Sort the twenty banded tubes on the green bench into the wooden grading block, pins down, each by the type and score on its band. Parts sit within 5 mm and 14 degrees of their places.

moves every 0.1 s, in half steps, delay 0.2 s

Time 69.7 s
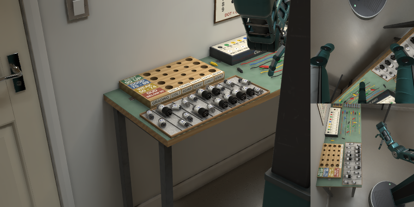C530 R609664582500600500429500571148t500416653i573542653m427542653e570614534

hold
R499496498503496498500t500506500i495497500m505497500
R496490498507492493500t500512500i490494500m510494500
R473488498507478493500t500511500i490494500m510494500
R435492497503462493500t500509500i491495500m509495500
R401498495495448496500t500506500i491495500m509495500
R377504491488440500500t500505500i491495500m509495500
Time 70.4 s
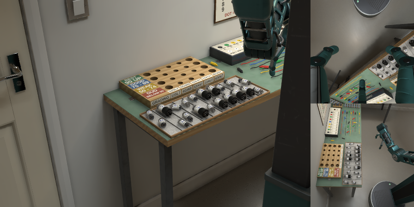C530 R607663582503600504424500565130t500427653i563537653m437537653e567618531

R369508484483436503500t500505500i491495500m509495500
R369512474480436505500t500507500i491495500m509495500
R373514465479436504500t500508500i490494500m510494500
R377514456479434504500t500508500i490494500m510494500
R382514448482430501500t500508500i490494500m510494500
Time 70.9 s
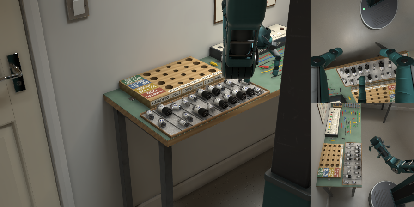C530 R573664576503600493401504509100t500438653i549528653m451528653e550628521

R387516442486428499500t500508500i490494500m510494500
R396516437486428497500t500508500i489494500m511494500
R404516434488428496500t500510500i489494500m511494500
R413518434490428495500t500512500i489493500m511494500
R420518430489426493500t500512500i489493500m511493500
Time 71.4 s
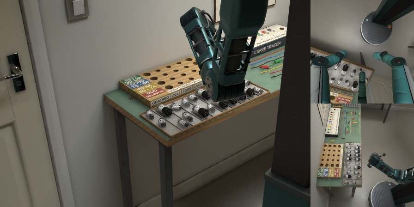C530 R545667562513598484413503452071t500450653i535520653m465520653e539635504

R429518429490426492500t500513499i494497499m505497499
R434518430492428491500t500513499i495497499m505497499
R441518430492428491500t500513500
R448518433493428488500t500503499i492496498m508496498
R453518435494426487500t500512494i480488490m521488490
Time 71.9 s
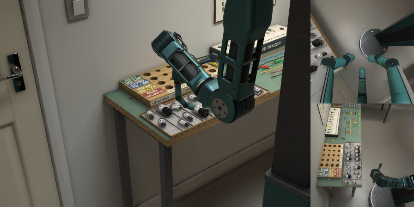C530 R524672542533594492470502405035t500471652i521512652m478512652e541639485

R459518436495426489500t500502499i498499499m502499499
R464520440497428488500t500511496i492495495m508495495
R468520444499428487500t500495503i511506505m489506505
R472520449499428487500t500497503
R475520452502428487500
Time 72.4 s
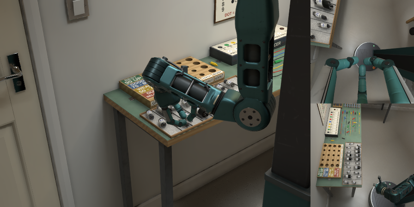C530 R514676527543589514531499405013t500481649i511506648m489506648e553639476

R481520453503428486500t500499501
R489520455504428488500
R497522457504428488500
R505522457507426489500
R514522458508428490500
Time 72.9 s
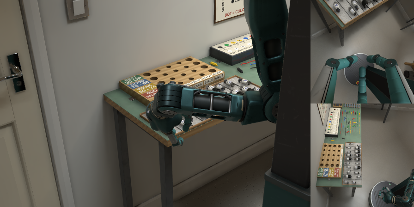C530 R508681514533581548587493451028t500478652i519511652m481511652e568636479

R524522459508432490500
R528518469506452494500
R525512483503476498500
R515508493
R505504497
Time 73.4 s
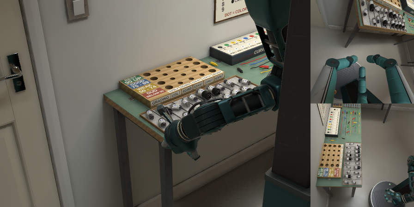C530 R512686505507575566599487504028t500478652i519511652m481511652e582629499

hold
hold
hold
B500500497
B500500490
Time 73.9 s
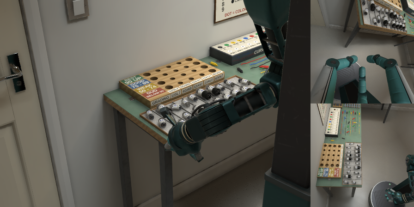C530 R514686504507575566599487505028t500478652i519511652m481511652e581628503

B500500480
B500500470
B500500460
R503500501 B500500451
B500500443
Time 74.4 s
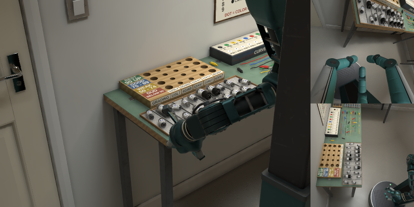C530 R516686507511575565599487498028t500478652i519511652m481511652e583628501

B500500437
B500500431
B500500426
B500500422
B500500420
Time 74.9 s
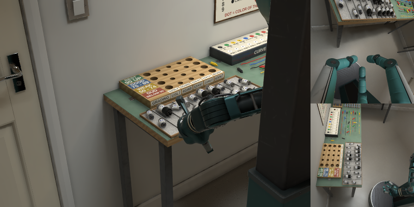C530 R526686515524575562597487478028t500478652i519511652m481511652e591628496

B500500418
B500500418
B500500419
B500500422
B500500426
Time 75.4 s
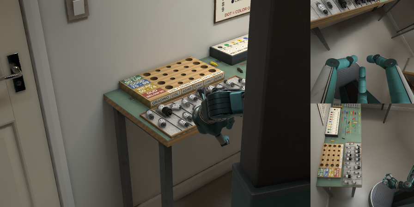C530 R544686523543575551585487448028t500478652i519511652m481511652e598628485

B500500431
B500500437
B500500445
B500500453
B500500461
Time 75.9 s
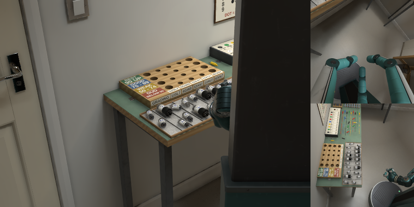C530 R560686525554575538568487428028t500478652i519511652m481511652e602628474

B500500470
B500500481
B500500491
R498500501 B503500497
B509500500
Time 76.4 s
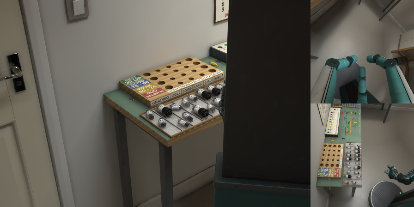C530 R566686525558575532560487421028t500478652i519511652m481511652e603628469

B517500501
B525500501
B533500500
B541500500
B548500500
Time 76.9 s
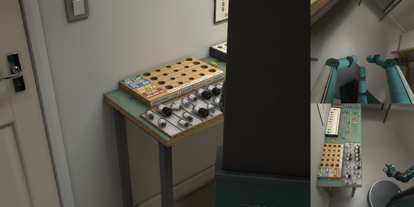C530 R568686533558575532560487421028t500478652i519511652m481511652e604628475

B554500500
B559500500
B563500500
B567500500
B570500500
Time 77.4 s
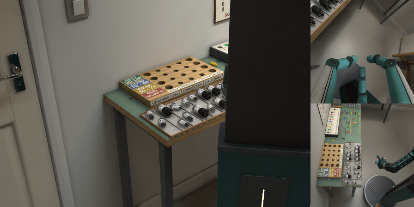C530 R572686557558575532559487421028t500478652i519511652m481511652e609628501

B572500500
B572500500
B572500500
B571500500
B569500500
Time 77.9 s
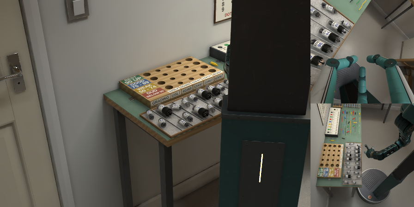C530 R580686598558575531559487421028t500478652i519511652m481511652e616628537

B565500500
B561500500
B558500500
B551500499
B545500499
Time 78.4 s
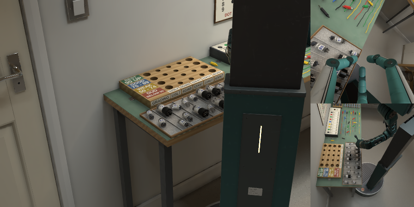C530 R587686633558575531559487421028t500478652i519511652m481511652e623628573

B538500500
B530500500
B522500500
B515500500
hold
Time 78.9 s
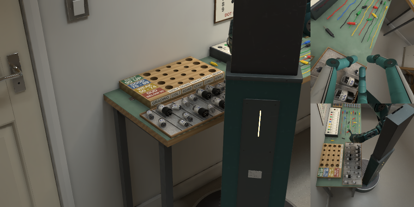C530 R591686652558575531559487421028t500478652i519511652m481511652e627628595

B501500503
B499500508
B500500514
B500500520
B500500527
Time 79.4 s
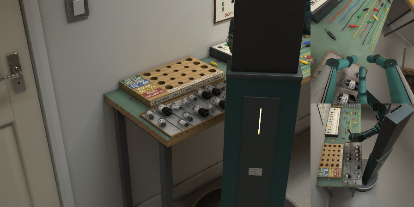C530 R591686656558575532560487421028t500478652i519511652m481511652e628628599

B500500533
B500500538
R499500498500498500500 B500500543
B500500548
B500500554
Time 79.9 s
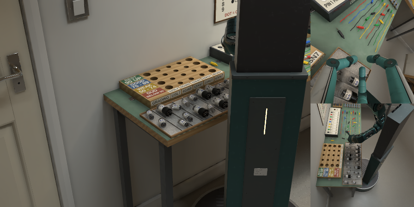C530 R584686656554575539569487429028t500478652i519511652m481511652e627628604

B500500558
B500500563
B500500566
B500500571
B500500573
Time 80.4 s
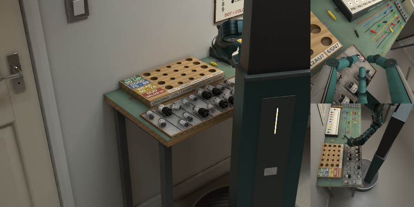C530 R571686654544575550583487446028t500478652i519511652m481511652e625628612

B500500577
B500500580
B500500582
B500500583
B500500585
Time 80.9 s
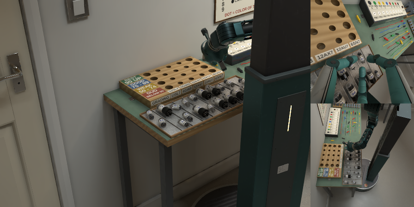C530 R555686648528575560595487472028t500478652i519511652m481511652e619628623

R499500498 B500500587
B500500588
B500500587
B500500587
B500500586
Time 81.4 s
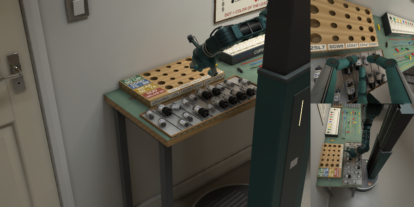C530 R540686636508575566599487503028t500478652i519511652m481511652e608628632

B500500585
B500500584
B500500582
B500500579
B500500576
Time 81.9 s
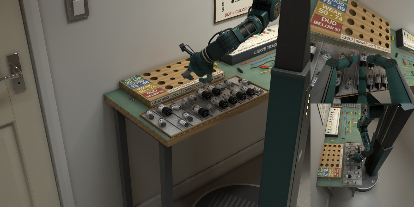C530 R529686620487575565593487534028t500478652i519511652m481511652e596628638

B500500573
B500500569
B500500565
B500500561
B500500556
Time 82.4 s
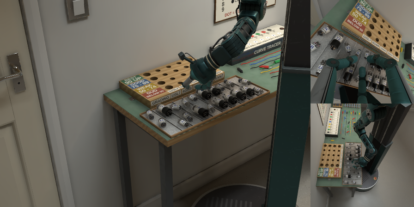C530 R525686604470575559581487558028t500478652i519511652m481511652e583628639

B500500552
B500500546
B500500541
B500500536
R498500501 B500500530
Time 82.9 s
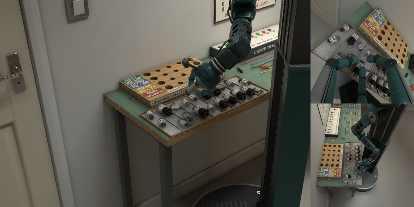C530 R524686592459575552568487572028t500478652i519511652m481511652e575628638

B500500524
B500500518
R501500502 B500500512
hold
hold
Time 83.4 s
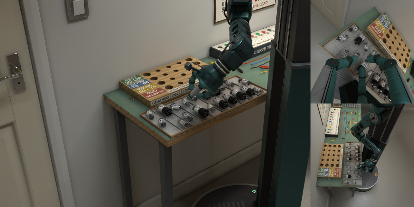C530 R525686586454575548561487578028t500478652i519511652m481511652e571628637

hold
R499516498500502500500 B500500500
R500534496500504500500
R501546495500506500500
R500550493500506500500
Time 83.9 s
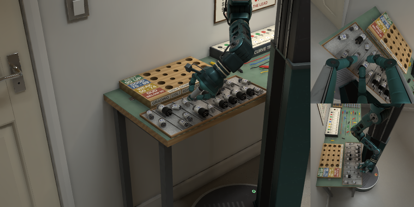C530 R525688586454575548561487578028t500478652i519511652m481511652e570628636

R499546494500506500500
R500538496500506500500
R502522499
R502508499
hold
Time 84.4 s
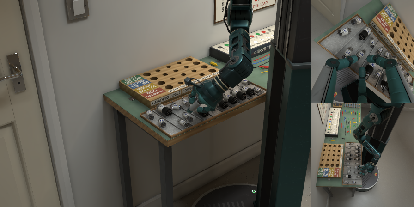C530 R525700585457574551565487574028t500478652i519511652m481511652e570631630

hold
R494516509499498498500
R486534516
R485540518
R486536516
R489530513
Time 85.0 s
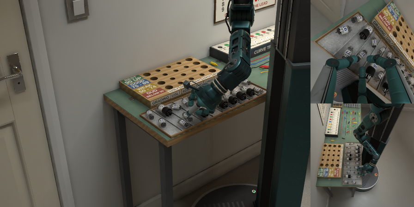C530 R524704586457575551565486575028t500478652i519511652m481511652e572631629

R494522509
hold
R498504501m498501501
hold
Rm496502501
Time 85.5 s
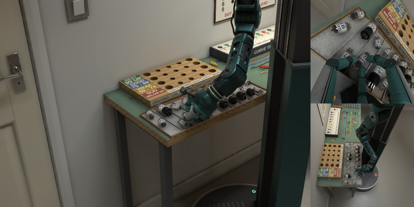C530 R522711589457575550564486575026t500478652i519511652m483510651e577632627

R499504503t500502500i499499500m499500501
R499506503t500505500i497498500m502499501
R499508503
Rt500499500i496498500m497502501
Rt500502499i498499499m501499499
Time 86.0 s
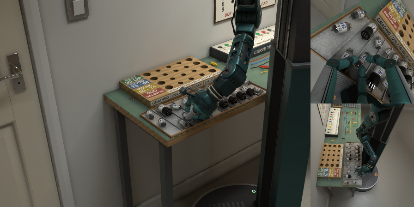C530 R521711589457575550564486575023t500479652i518510652m484509651e577632627

Rt500506497i495497497m505497497
Rt500507497m504497498
R499496503
R496484498500502500500t500506498
R477462481496512500500
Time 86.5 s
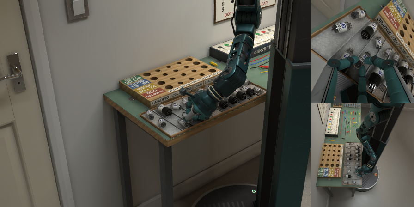C530 R521711589457575550565487575018t500480652i513507650m486508651e577632627

R452446464488524500500t500503499i502501501m503498499
R437448461478542499500m503498499
R431460467471556502500
R432470481467562504500
R437476496466564506500
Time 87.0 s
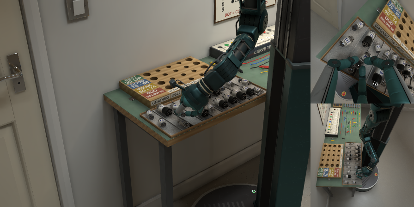C530 R513702583467580550577492563018t500480652i512507650m484509652e581634618

R441482515469562510500
R442484528468562513500
R444488543470562516500m504498498
R444488555471564518500t500504499i499500500m505497498
R445490571475564520500m506497497
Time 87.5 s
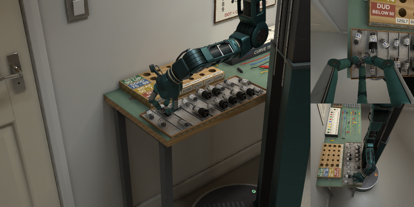C530 R498697582487592538598508516019t500481652i513508650m484509652e576638601

R447492586476562522500t500505498i498499499m507496497
R452492602478562525500i498499499
R462492614479562527500t500506498
R473492624483560529500
R484494627486556527500
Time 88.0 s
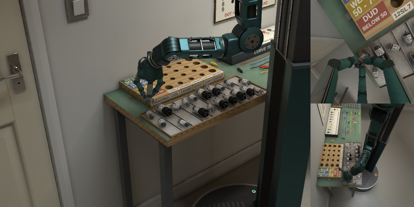C530 R483694600487597518587520455017t500481652i512507650m485509652e570639595

R496496629491552527500
R505496628492548526500
R517498628496546524500
R523498626496544524500
R534500625497542523500
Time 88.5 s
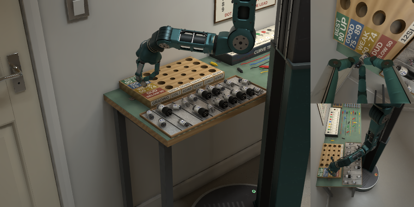C530 R477692637470594514542526413016t500481653i511506649m484509652e565639594

R543502621499540522500
R551504614501536521500
R554508608503534520500
R544512581504526514500
R533518550502516508500
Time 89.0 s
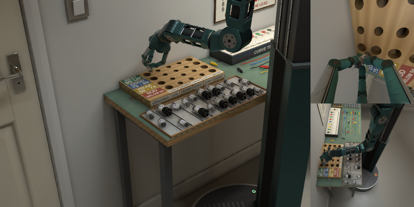C530 R486692670457587524501527404016t500481653i511506649m484509652e561639597

R516516523
R505512504t500503498i502501501m505498498
R501506497t500503499m504499499
Rm505499498
Rm505499498
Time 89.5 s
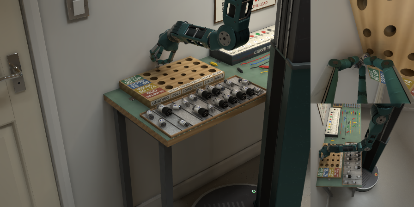C530 R493695683454584531486527405017t500481653i511506649m484509652e560639600

Rm505499498
R500502500m505499498
R502510499504502502500m505499498
R501518497505502504500m505499498
R500520496m505499498
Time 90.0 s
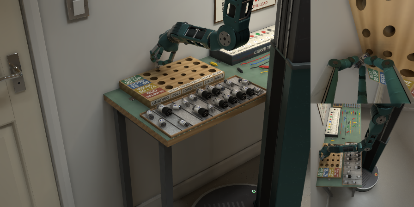C530 R493695683455584531486528405018t500480653i513507650m484509652e560639600

R499512498501500502500m505499498
R498506501m505499498
R498504504m505499498
R498506501m505499498
R501508497499500498500m505499498
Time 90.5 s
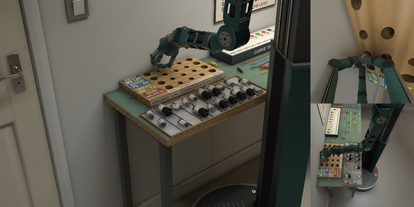C530 R493699683453582533485529406018t500480653i513507650m484509652e560639600

R502510496495500491500m505499498
R502512499490500483500m505499498
R502512499485500479500m505499498
R502510499486500481500m505499498
R509508495490500487500m505499498
